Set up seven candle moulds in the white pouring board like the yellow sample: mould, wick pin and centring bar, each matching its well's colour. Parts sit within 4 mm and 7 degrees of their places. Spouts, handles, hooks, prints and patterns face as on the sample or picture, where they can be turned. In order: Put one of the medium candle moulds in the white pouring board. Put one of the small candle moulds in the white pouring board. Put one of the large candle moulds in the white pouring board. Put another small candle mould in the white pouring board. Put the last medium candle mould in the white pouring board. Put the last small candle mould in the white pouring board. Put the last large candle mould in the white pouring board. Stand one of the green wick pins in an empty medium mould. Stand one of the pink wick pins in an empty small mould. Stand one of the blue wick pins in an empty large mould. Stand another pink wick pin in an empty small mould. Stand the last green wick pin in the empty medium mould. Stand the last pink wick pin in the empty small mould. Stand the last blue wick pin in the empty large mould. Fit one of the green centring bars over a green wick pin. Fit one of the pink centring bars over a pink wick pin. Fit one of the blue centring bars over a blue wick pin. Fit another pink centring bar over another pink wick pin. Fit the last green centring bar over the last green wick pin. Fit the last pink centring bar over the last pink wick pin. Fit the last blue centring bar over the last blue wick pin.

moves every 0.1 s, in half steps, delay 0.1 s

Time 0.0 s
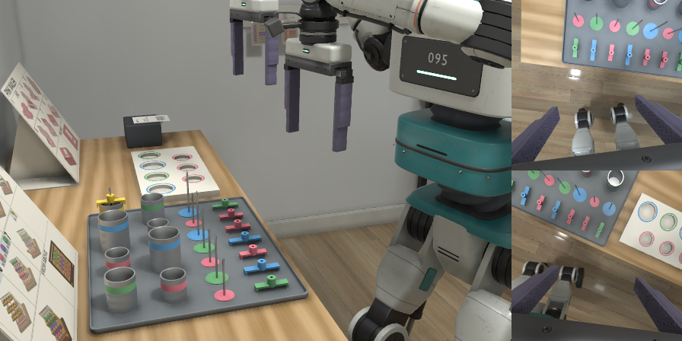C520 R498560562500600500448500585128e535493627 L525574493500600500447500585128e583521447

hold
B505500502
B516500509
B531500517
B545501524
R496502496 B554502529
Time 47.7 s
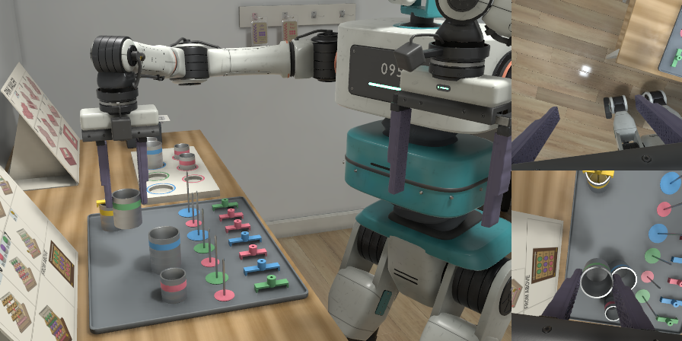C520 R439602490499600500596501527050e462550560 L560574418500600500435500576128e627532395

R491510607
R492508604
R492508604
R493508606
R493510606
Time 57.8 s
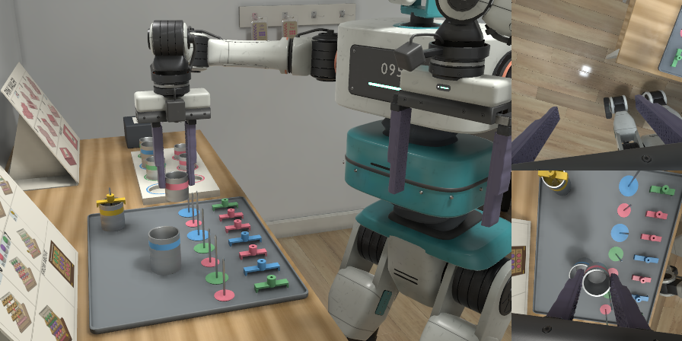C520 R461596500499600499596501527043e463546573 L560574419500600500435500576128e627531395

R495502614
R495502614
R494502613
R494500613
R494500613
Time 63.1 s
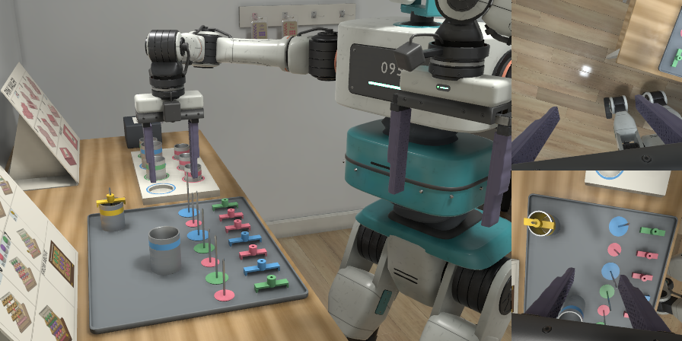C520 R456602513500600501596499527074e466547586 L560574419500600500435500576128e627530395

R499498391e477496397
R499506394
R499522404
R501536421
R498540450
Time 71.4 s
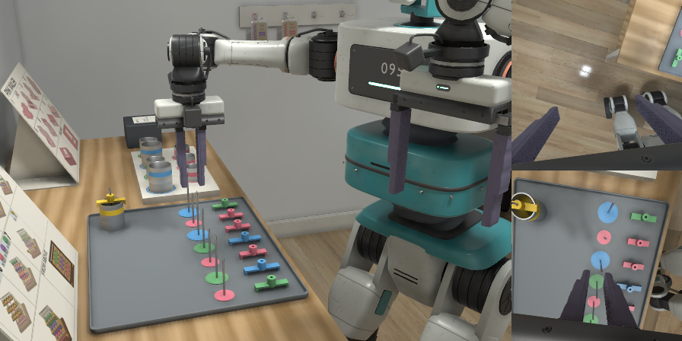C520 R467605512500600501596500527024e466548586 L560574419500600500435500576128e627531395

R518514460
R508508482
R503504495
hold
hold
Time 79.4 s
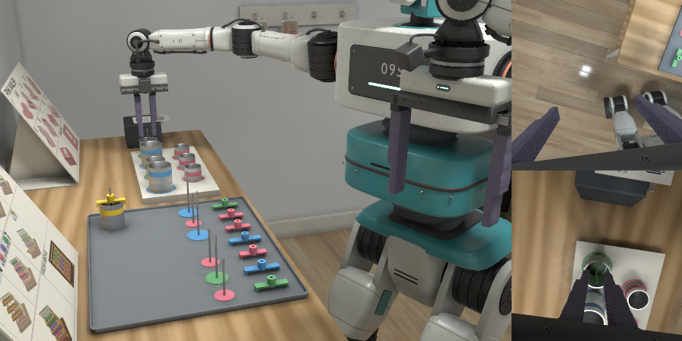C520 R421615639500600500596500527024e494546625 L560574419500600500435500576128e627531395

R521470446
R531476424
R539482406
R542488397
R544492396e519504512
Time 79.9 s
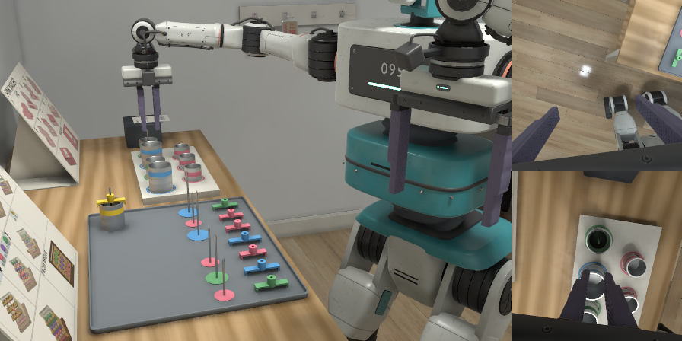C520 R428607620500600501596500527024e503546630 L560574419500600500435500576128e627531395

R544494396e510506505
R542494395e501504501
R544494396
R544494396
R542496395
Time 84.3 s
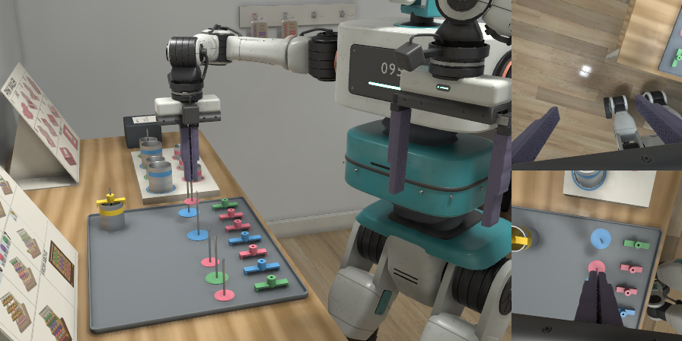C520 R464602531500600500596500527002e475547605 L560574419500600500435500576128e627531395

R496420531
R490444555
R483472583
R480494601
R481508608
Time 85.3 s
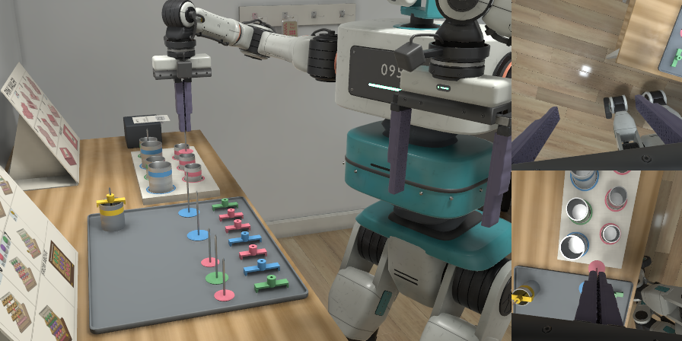C520 R456593575500600499596500527002e500548629 L560574419500600500435500576128e627531395

R480516607e562478527 Le500496500
R479516608e554476521
R479516608e543486515
R477514606e531498510
R479516605e522500507
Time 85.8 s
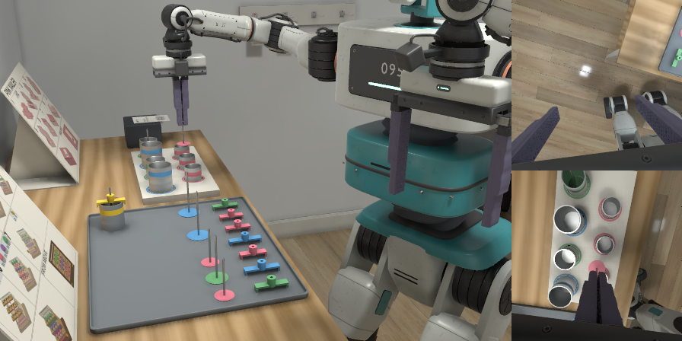C520 R450598607500600499596500527002e518545636 L560574419500600500435500576128e627531395

R480520607e518498505
R480520601e511502503
R482522591
R485522567
R492520542
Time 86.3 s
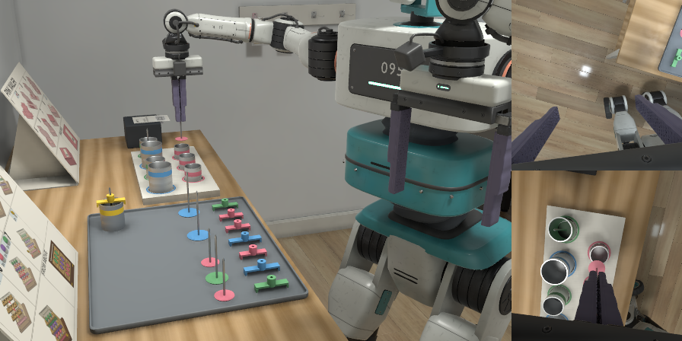C520 R446603633500600499596500527002e520545637 L560574419500600500435500576128e627531395

R495510518
hold
hold
R501500499
R501502499
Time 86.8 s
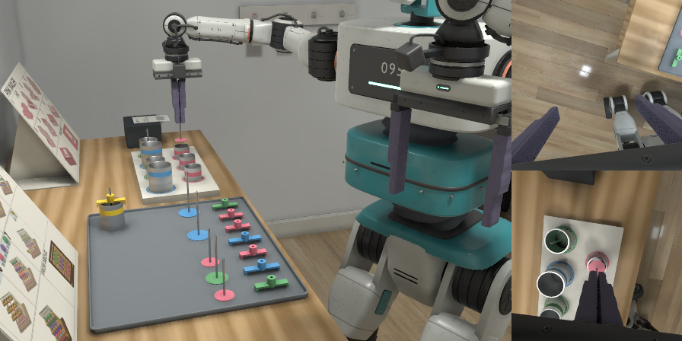C520 R445605635500600500596500527002e520545637 L560574419500600500435500576128e627531395

R501512499
R501524499
R501528499
R500528500
R500536500
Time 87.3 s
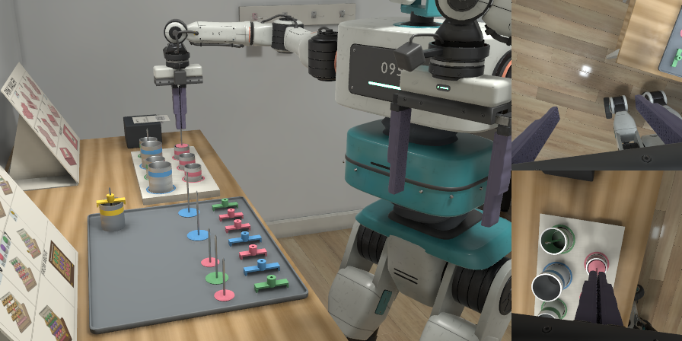C520 R445610635500600500596500527002e521545637 L560574419500600500435500576128e627531395

R499546499
R499540499e499514501
R500528500500500500522e500512500
R500514500
hold
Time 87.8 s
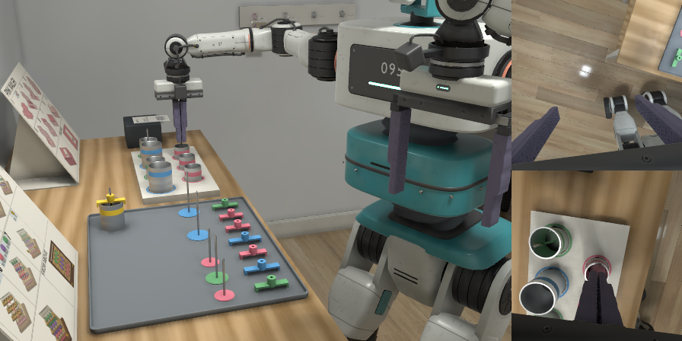C520 R445619635500600500596500527002e520547637 L560574419500600500435500576128e627531395

hold
hold
hold
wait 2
R500486500
R502470496
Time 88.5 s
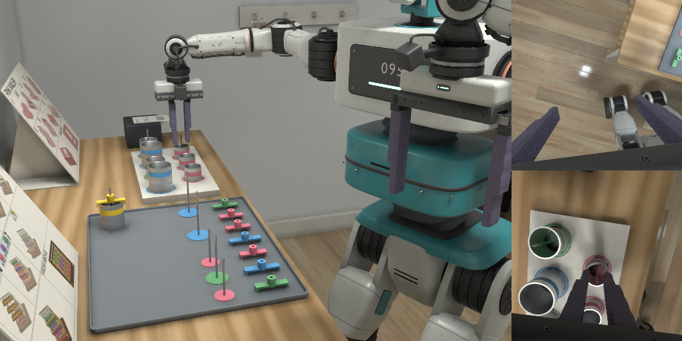C520 R445618635500600500596500527024e520547637 L560574419500600500435500576128e627531395

R506466473
R510468448
R513472421
R516476405e493502498
R517480396e486506496
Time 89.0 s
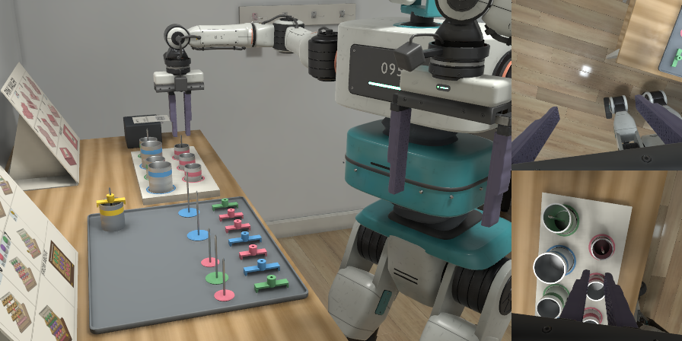C520 R448610619500600501596500527024e521545637 L560574419500600500435500576128e627531395

R517482396e478500493
R518486395e471502491
R518488395
R518488395
R518488395
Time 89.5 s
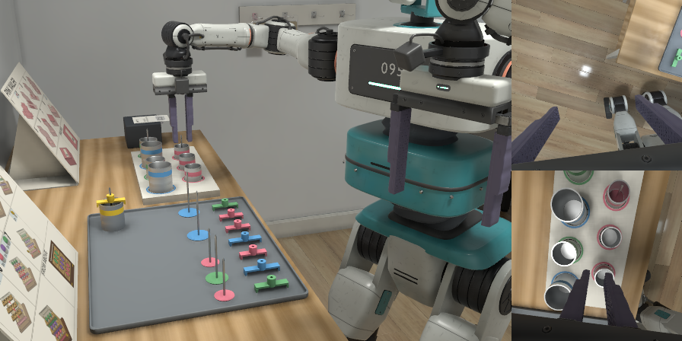C520 R452606590500600501596500527024e512545635 L560574419500600500435500576128e627531395

R518488395
R518488395
R518488395
R517490396
R517494402
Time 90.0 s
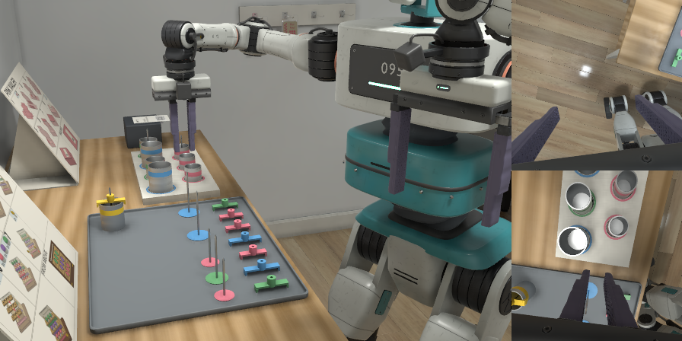C520 R457603561500600501596500527024e494546625 L560574419500600500435500576128e627531395

R515498409
R512504433
R508508458
R502506482
R500502494
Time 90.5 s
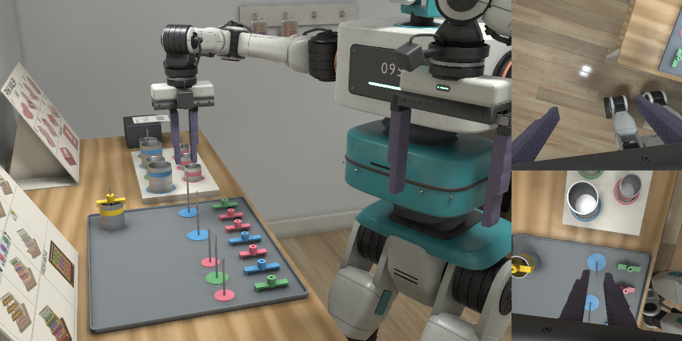C520 R459603546500600501596500527024e484547616 L560574419500600500435500576128e627531395

hold
hold
R500512500
R501526499
R501538499
R500542500
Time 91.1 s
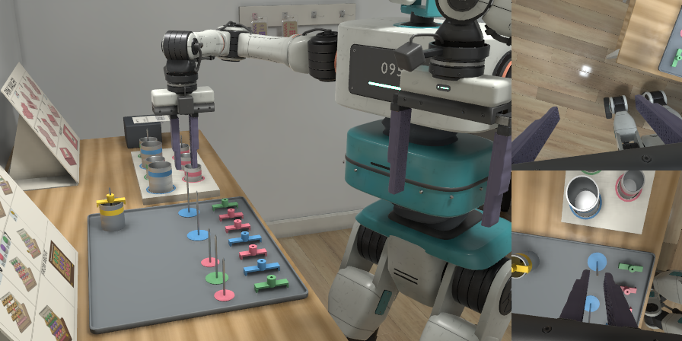C520 R460608545500600500596500527024e484547616 L560574419500600500435500576128e627531395

R500536500
R501524501
R500510500
hold
hold
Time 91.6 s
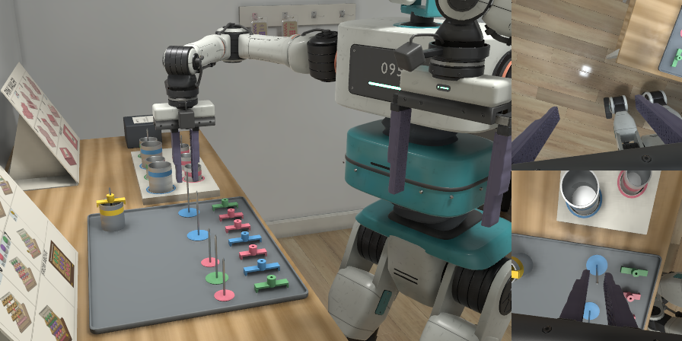C520 R460614545500600500596500527024e484548616 L560574419500600500435500576128e627531395

R500500500500500500476
hold
hold
hold
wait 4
R500484500
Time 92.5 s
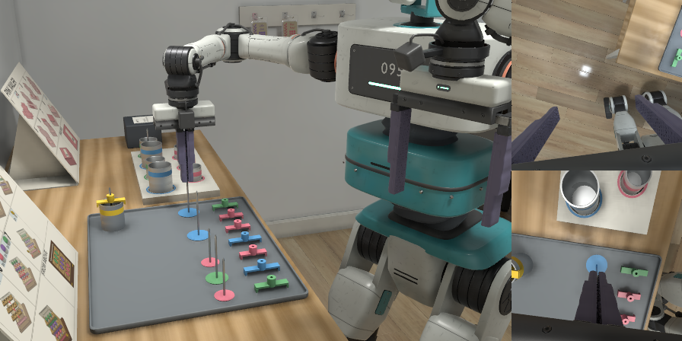C520 R460614545500600500596500527002e484548616 L560574419500600500435500576128e627531395

R500464500
R498442504
R495426510
R484426533
R473434557
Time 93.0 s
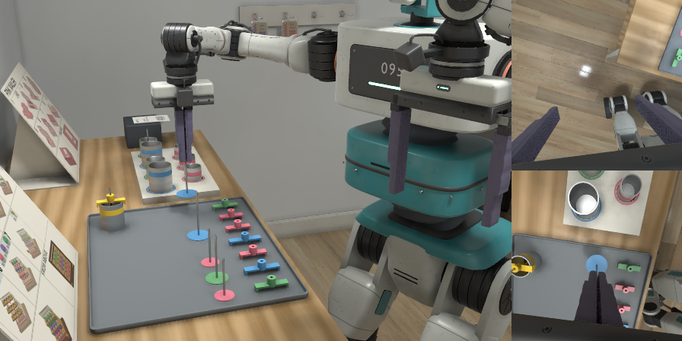C520 R458598549500600500596500528002e485546617 L560574418500600500435500576128e627531395

R465450577
R458464588
R454476595e537504532
R454484598e533508527
R454488598e527504521
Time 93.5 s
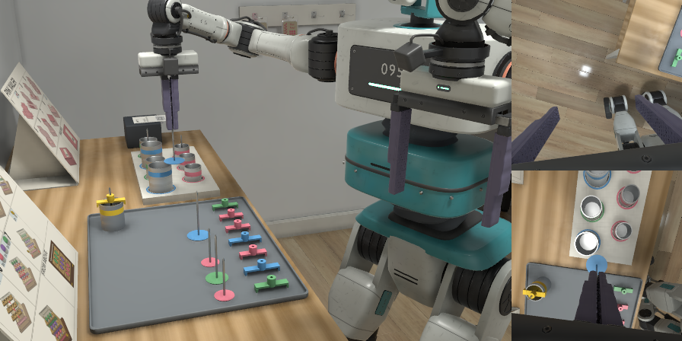C520 R447589573500600499596500527002e495546625 L560574419500600500435500576128e627532395

R455490597e522502518
R455494597e518502511
R452494597e510502508
R454494598
R455498597
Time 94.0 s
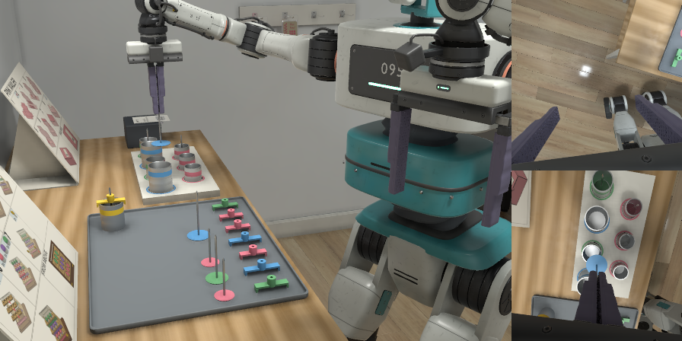C520 R435587599501600499596500527002e499547628 L560574419500600500435500576128e627531395

R455506591
R457510581
R470518559
R481522533
R492514512
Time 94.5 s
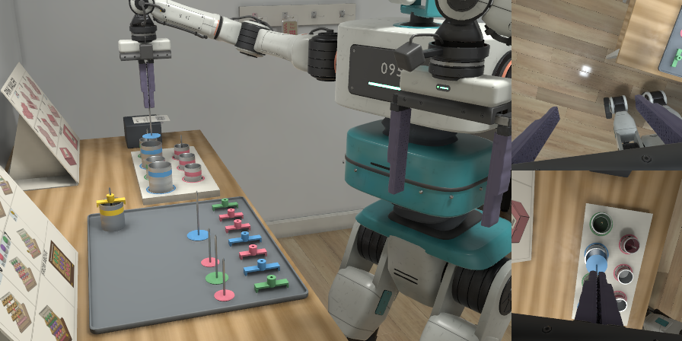C520 R427590618500600499596500527002e498546627 L560574419500600500435500576128e627531395

R497504503
hold
hold
R500512497
R500524497
R499528499
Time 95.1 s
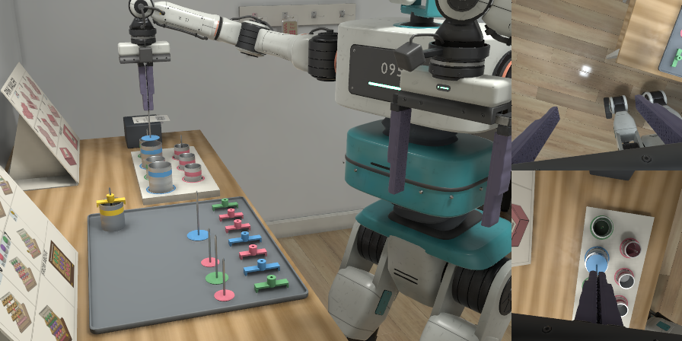C520 R427593618500600500596500528002e498546628 L560574419500600500435500576128e627531395

R500528500
R500538500
R500550500e508506506
R500558500e505506506
R500558500e507504505
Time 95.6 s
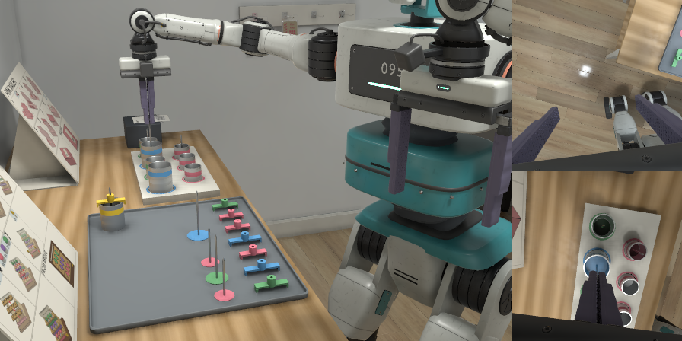C520 R427604618500600500596500527002e500546629 L560574419500600500435500576128e627531395

R500546500
R500530500500500500522
R501512499
hold
R500500500
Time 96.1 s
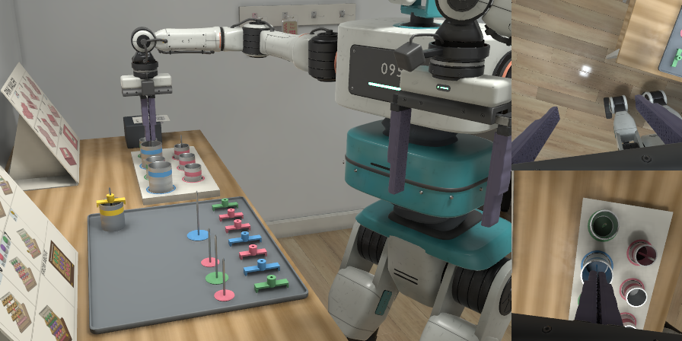C520 R427612618500600500596500527002e501546629 L560574419500600500435500576128e627531395

hold
hold
hold
hold
R500484500
R502468493
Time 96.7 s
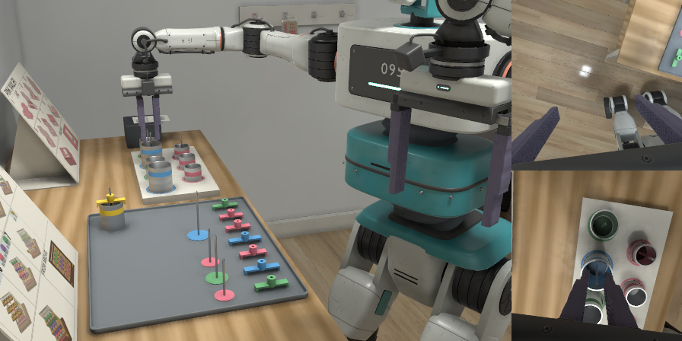C520 R427612618500600500596500527024e501546629 L560574419500600500435500576128e627531395

R510458475
R520458453
R529468428
R536480408
R541492399e493504498
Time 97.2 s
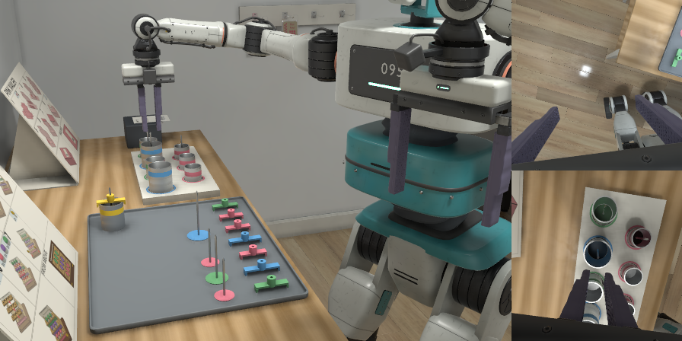C520 R430603608500600500596500527024e502546630 L560574419500600500435500576128e627531395

R541498396e488508495
R539500397
R539502397
R541504396
R541504396
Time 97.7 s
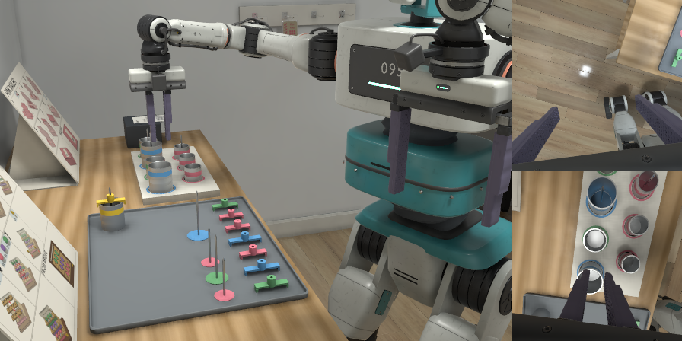C520 R442602578500600501596500527024e496546626 L560574419500600500435500576128e627531395

R541504399
R541504399
R541502399
R539502397
R539504397
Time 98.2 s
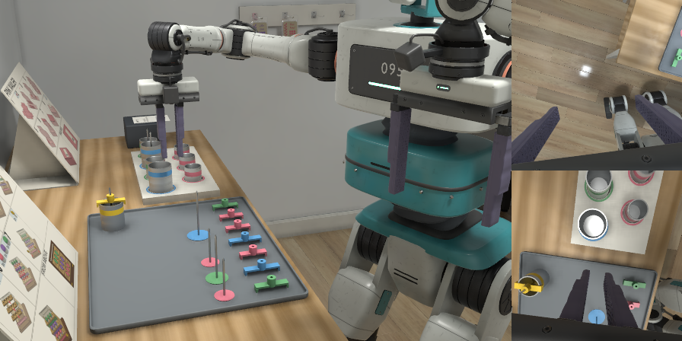C520 R453603549500600501596500527024e482547614 L560574419500600500435500576128e627531395

R541504399e447498432 Le500500500
R541502399e450496427
R539502397e452496417
R539504397
R539504397
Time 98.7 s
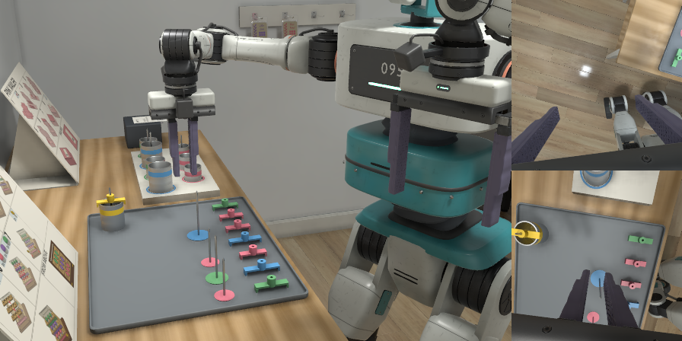C520 R463604521500600501596500527024e468546592 L560574419500600500435500576128e627531395

R541506399
R539510400
R538516404
R533520414
R523524439
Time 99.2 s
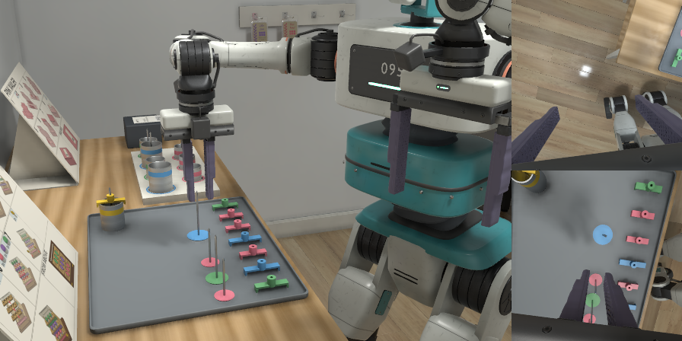C520 R473606497500600501596499527024e462547570 L560574419500600500435500576128e627531395

R513524467
R506516486
Re500496500
R500500500
hold
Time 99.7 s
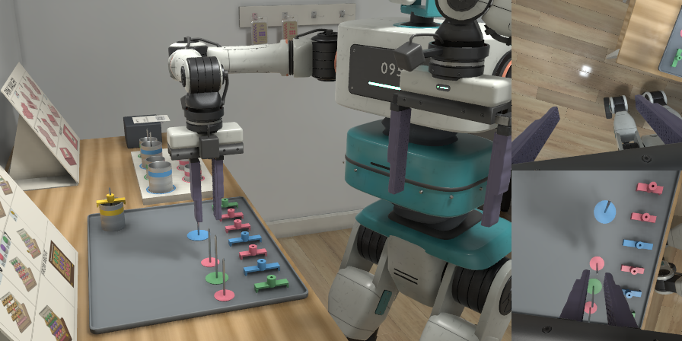C520 R476611488500600501596500527024e462549561 L560574419500600500435500576128e627531395

hold
hold
R501512501
R501524501
R500538503
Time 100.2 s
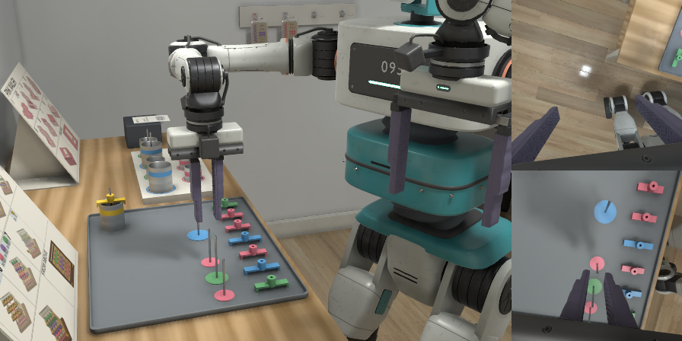C520 R476612488500600500596500527024e462550561 L560574419500600500435500576128e627531395

R499544501
R500536500
R501522499
R500510500
R500504500
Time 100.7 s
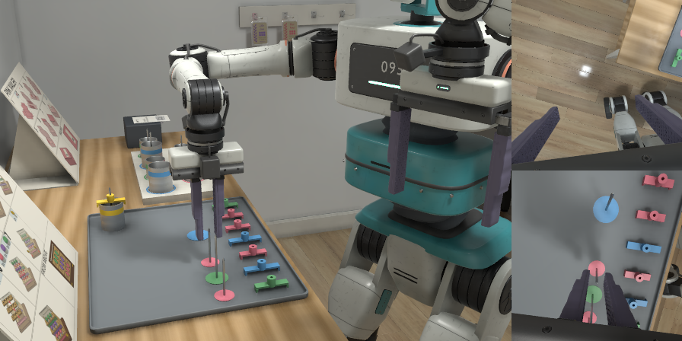C520 R476621488500600500596500527024e462553561 L560574419500600500435500576128e627531395

hold
R500500500500500500476
hold
hold
hold
hold
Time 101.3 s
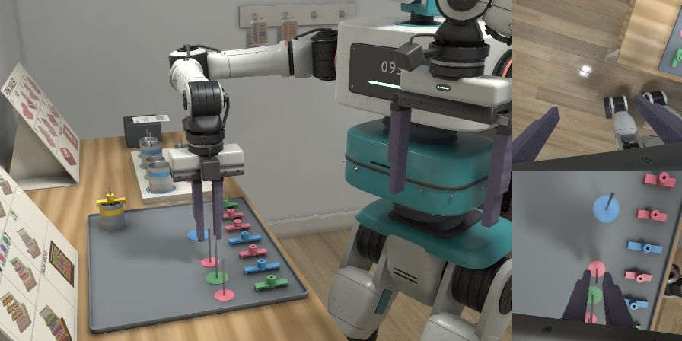C520 R476621488500600500596500527003e462553561 L560574419500600500435500576128e627531395

hold
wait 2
R500484500
R500464500
R500436500
R501414501
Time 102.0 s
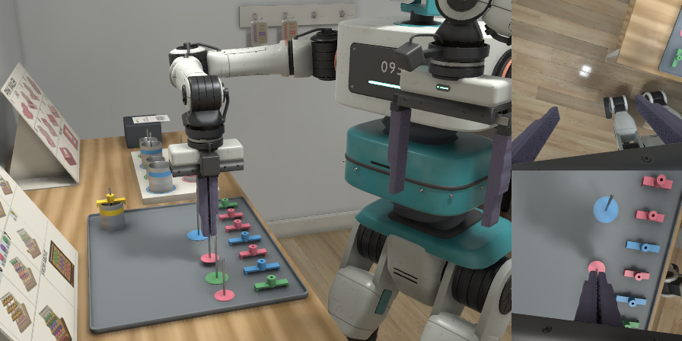C520 R476617488500600500596500527002e462552561 L560574419500600500435500576128e627531395

R500406503
R498408510
R493424534
R487444560
R481466584
